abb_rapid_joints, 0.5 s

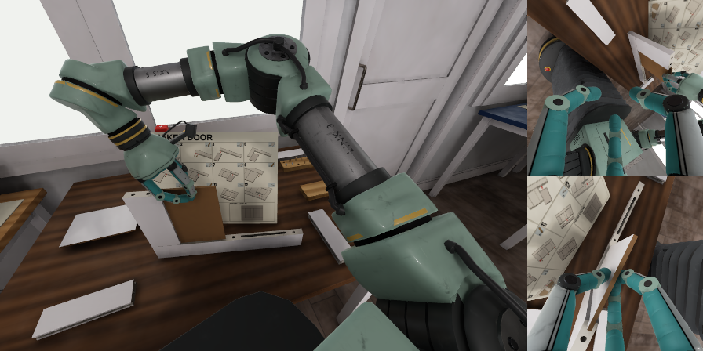R joints 116 10 -105 84 -110 133 49, 458 -77 236, -18 -33 -93, -88 48 -1, 1, tips 0 -15 146, 4 1 145, -5 2 145. L joints 102 66 -62 106 -90 120 -12, 386 262 340, 0 -57 -82, 89 -37 26, 46, tips 0 31 146, 26 -15 146, -27 -16 146. Torso joints 276. Base. Head -33 38. Camera 98 -45 544, 66 -43 -62, -54 -84 0
T_ROB_R: MoveAbsJ [116.3,9.9,-105.1,84.2,-109.6,133.2,49.1], vmax, fine, tool0;
T_ROB_R: g_MoveTo 0.5;
T_ROB_R: Set_thumb [0.0,-14.6,146.0];
T_ROB_R: Set_index [4.4,1.3,145.5];
T_ROB_R: Set_middle [-5.3,1.8,144.6];
T_ROB_L: MoveAbsJ [101.8,65.8,-62.4,106.0,-90.0,119.8,-12.1], vmax, fine, tool0;
T_ROB_L: g_MoveTo 45.9;
T_ROB_L: Set_thumb [0.0,31.1,146.5];
T_ROB_L: Set_index [26.5,-15.4,146.4];
T_ROB_L: Set_middle [-26.7,-15.9,146.3];
Set_torso [275.7];
Set_base [0.0,0.0,0.0];
Set_head [-32.9,38.0];

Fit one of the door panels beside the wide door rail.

T_ROB_R: MoveAbsJ [115.9,10.0,-104.9,84.6,-109.7,132.9,49.7], vmax, fine, tool0;
T_ROB_R: g_MoveTo 0.0;
T_ROB_R: Set_thumb [0.0,-15.6,146.0];
T_ROB_R: Set_index [3.4,1.3,145.4];
T_ROB_R: Set_middle [-4.3,1.8,144.6];
T_ROB_L: g_MoveTo 45.7;
T_ROB_L: Set_thumb [0.0,30.5,146.5];
T_ROB_L: Set_index [26.7,-15.6,146.5];
T_ROB_L: Set_middle [-26.2,-16.2,146.6];
Set_base [0.0,-0.1,0.0];
